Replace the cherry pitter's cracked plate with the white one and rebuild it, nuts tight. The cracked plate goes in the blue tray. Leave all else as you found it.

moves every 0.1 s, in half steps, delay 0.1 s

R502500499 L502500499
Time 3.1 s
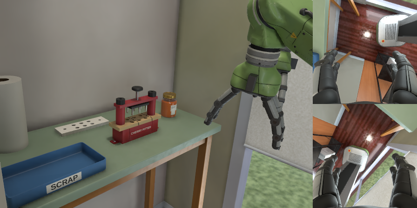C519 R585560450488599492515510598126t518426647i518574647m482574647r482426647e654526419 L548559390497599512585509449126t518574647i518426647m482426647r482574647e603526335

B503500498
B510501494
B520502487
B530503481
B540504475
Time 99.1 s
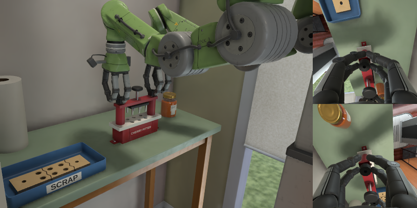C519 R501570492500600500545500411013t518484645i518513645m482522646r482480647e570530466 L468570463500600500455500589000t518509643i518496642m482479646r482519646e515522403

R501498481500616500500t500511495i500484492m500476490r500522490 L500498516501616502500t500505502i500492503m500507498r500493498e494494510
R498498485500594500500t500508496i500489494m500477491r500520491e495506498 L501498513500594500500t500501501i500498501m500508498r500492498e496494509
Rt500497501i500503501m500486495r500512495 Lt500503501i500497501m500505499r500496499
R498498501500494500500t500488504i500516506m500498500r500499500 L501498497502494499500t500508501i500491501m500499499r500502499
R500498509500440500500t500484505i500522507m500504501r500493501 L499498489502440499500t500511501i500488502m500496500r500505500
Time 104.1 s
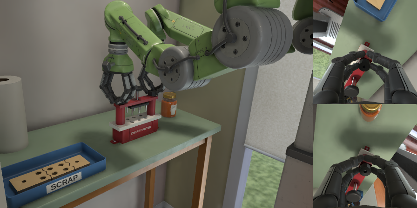C519 R499571494500600500591500458000t518492643i518504641m482520646r482481646e569523467 L470571460501600500409501542000t518509643i518496641m482480646r482519646e516530402

R513498486500624500500t500501500i500499500m500483494r500516494 L488498511501626502500t500499500i500501500m500518494r500483494
R509498483500624500500t500493503i500509504m500494498r500505499 L492498514501624502500t500507503i500491504m500508498r500493498
R505498481500622500500t500492503i500511504m500495499r500504499 L495500516501620502500t500508502i500489504m500506498r500494498
R501498481500616500500t500495502i500507503m500493498r500505499e500512496 L498500517500614500500t500505502i500493503m500508498r500492498e498492505
R498498485500592500500t500499500i500502501m500491498r500507498 L501500513500594500500t500501500i500498500m500510497r500491497
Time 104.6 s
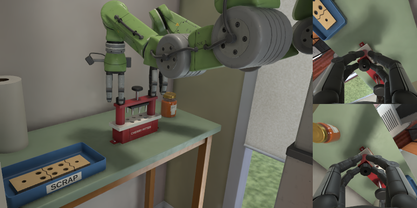C519 R502571490500600500503500400010t518486645i518512644m482522647r482480647e571530465 L467571464500600500496500600010t518515645i518489644m482479647r482520647e514524405

R498498492500548500500t500497500i500504500m500495498r500503498 Lt500502500i500496500m500505498r500496498
R498498501500494500500t500492501i500510502m500501500r500497500 L499498498501494502500t500507501i500490502m500499500r500502500
R500498509500440500500t500489501i500512502m500504500r500495500 L499498489501440502500t500510501i500486502m500496500r500506500
R500500516500402500500t500492501m500504500r500495500 L500500484500402500500t500508501m500496500
R498500517500384500500i500505500r500496500 L505500481500382500500m500496500
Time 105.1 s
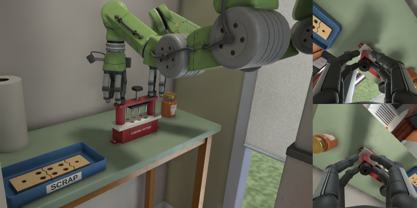C519 R501571490500600500510500400031t518476646i518523647m482525647r482476647e571529465 L467571464500600500491500600031t518524646i518477646m482476647r482524647e514525405

R495498516500378500500r500498500 L508498482500376500500m500498500
R493498513500376500500 L513498483500378500500
R491498512501376502500i500501500e493488504 L515498487500376500500m500501500e507516492
R487498510501376502500e495500503 L519500489500376500500e508508491
R485498506500380500500t500504500i500496500m500495500r500504500e491504505 L519500494500380500500t500496500i500504500m500505500r500495500e509502492
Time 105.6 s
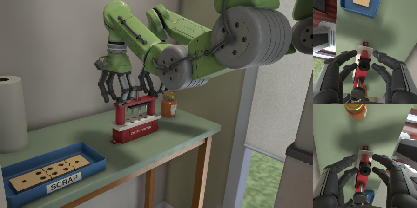C519 R499571494500600500589500454034t518475646i518525646m482526647r482474646e570524467 L469571461500600500411500546035t518526646i518474646m482474647r482526647e515530403

R484498500500384500500t500510500i500490500m500489500r500510500e489502504 L519500496500384500500t500490500i500510500m500510500r500490500e507500496
R486498499500406500500t500503499i500496499m500495499r500504499 L515498498499406498500t500498499i500504499m500504499r500496499e503498498
R495500498500452500500t500508497i500488496m500488496r500512496e492494502 Lt500493498i500511497m500512496r500488496e502494499
R503500501501506502500t500511495i500483493m500480492r500519492 L500498500500506500500t500490496i500517493m500520492r500481492
R512498500501560502500t500513495i500481492m500477490r500523491 L493500499500560500500t500487495i500519492m500523490r500478491
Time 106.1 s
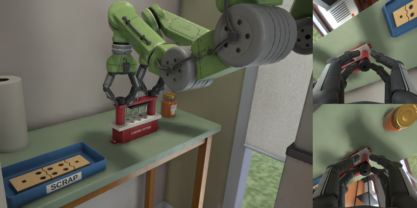C519 R496571494500600500597500526016t518483645i518515644m482521646r482479646e566523468 L473571460500600500403500475018t518518645i518484645m482479646r482520646e517530401

R518498499500598500500i500487495 L487498501500598500500i500513494
R519498496500616500500t500503499i500495498r500521492 L483498503500616500500i500505498m500522491
R518498492500622500500t500498501i500503502m500485495r500515495 L485498506501622502500t500503501i500496502m500515494r500486495
R516498488500622500500t500491504i500512505m500495499r500504499 L487498510501622502500t500510504i500487506m500505499r500497499
R513498486500624500500t500491503i500513505m500497499r500503499 L489498513500622500500t500510504i500486505m500504499r500498499e491488512
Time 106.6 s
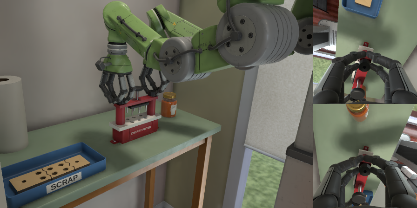C519 R500571493500600500579500439000t518490643i518505641m482520646r482480646e569529467 L469571461500600500421500561000t518511642i518495641m482480646r482520646e516525402

R509498483500624500500t500497501i500505501m500490496r500509497 L491498517502624499500t500503501i500495502m500510497r500491497e489490513
R506498483500622500500t500507497i500491496m500480493r500518494e497512499 L495498516502622499500t500492497i500509496m500519493r500482494e491492512
R502498483500616500500t500511495i500484493m500476490r500522491e499498498 L500498516501616502500t500488495i500516493m500523490r500478491e493496513
R498498485500594500500t500508497i500488495m500478491r500520492 L501498513501594502500t500492497i500512495m500521491r500480492e496498509
Rt500497501i500502501m500486495r500511496 Lt500503501i500498501m500513495r500489496e497500506
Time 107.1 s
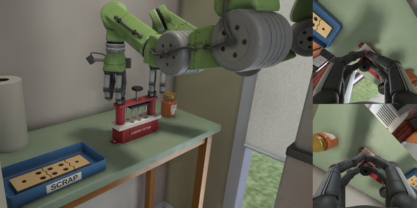C519 R502571489500600500485500401000t518491642i518504640m482521646r482481646e571533465 L467571465500600500515500599000t518509642i518495640m482480646r482519646e514522405

R500498500500494500500t500488504i500516505m500498499r500499500 L501498497500494500500t500512504i500484505m500501499r500500499
R500498509500440500500t500484504i500521506m500504500r500494501 L499498489500440500500t500516504i500479506m500495500r500506501
R500498516500402500500m500505500r500493501 L500498484500402500500t500512503m500495501r500506501
R498498517500384500500r500494500 L504498482500382500500m500495500r500506501
R497498515500378500500m500503501r500497501 L510500481500378500500m500498501r500503501
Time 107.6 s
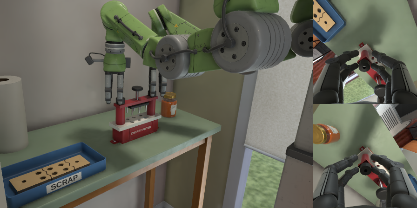C519 R501571491500600500531500405032t518475646i518524646m482526646r482475647e570531466 L467571463500600500469500595033t518525646i518476646m482475647r482525647e514526404

R493498513500376500500m500501500r500499500 L513500483500376500500r500501500
R491500512500376500500m500499500r500501500 L517498486500376500500m500501500r500499500
R487500510500376500500m500499500 L519498489500376500500e508514493
R484498504500380500500t500504500i500496500m500496500r500505500 L519500494500380500500t500496500i500504500m500505499r500495499e508504493
R482496501501386502500t500509500i500490500m500490500r500510500 L517500497499386498500t500490500i500509500m500510500r500490500
